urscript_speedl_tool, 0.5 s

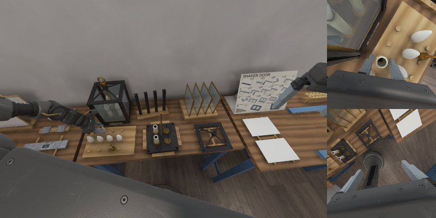R 392 269 214, 0 100 0, 97 0 -25, 110. L -406 709 389, 37 92 15, 37 0 -93, 42. Base. Head 14 52. Camera 775, 0 79 62, 100 0 0

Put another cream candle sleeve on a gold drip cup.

speedl(in_tool([0.000, 0.000, 0.000, 0.00, 0.00, 0.00]), a=5) # right
rq_move(0) # right
speedl(in_tool([0.000, -0.001, -0.001, 0.00, 0.00, 0.00]), a=5) # left
rq_move(197) # left
set_base([0.000, 0.000, 0.000])
set_head([0.00, 0.00])
